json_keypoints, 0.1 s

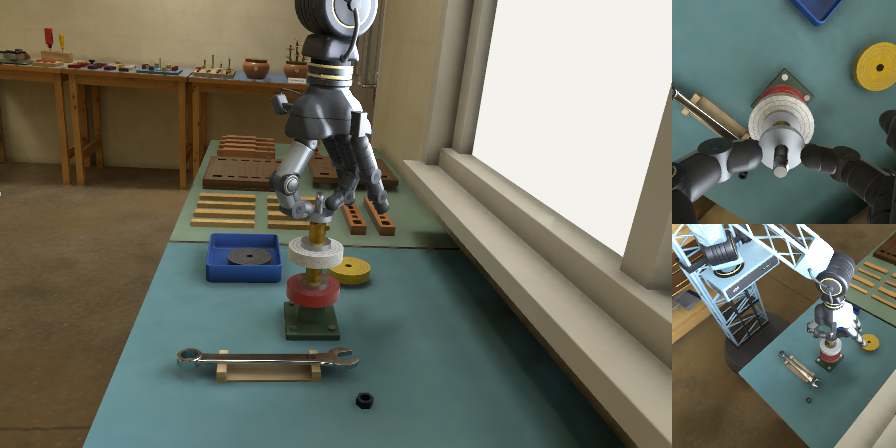R 702 2 183, 0 1 -100, 77 64 1, 32, tips 0 -31 159, 30 96 176, 0 24 161, -30 106 172. Camera 617 -749 441, 14 93 -34, 99 -12 8
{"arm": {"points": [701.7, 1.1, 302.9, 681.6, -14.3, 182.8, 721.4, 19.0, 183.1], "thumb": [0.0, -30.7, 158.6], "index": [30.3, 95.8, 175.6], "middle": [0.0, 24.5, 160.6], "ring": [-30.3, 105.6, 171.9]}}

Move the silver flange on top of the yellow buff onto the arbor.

{"arm": {"points": [701.5, 1.1, 296.3, 687.4, -9.7, 176.2, 715.8, 14.0, 176.4], "thumb": [0.0, -20.8, 154.4], "index": [30.3, 95.4, 175.8], "middle": [0.0, 9.6, 154.2], "ring": [-30.3, 109.5, 169.2]}}
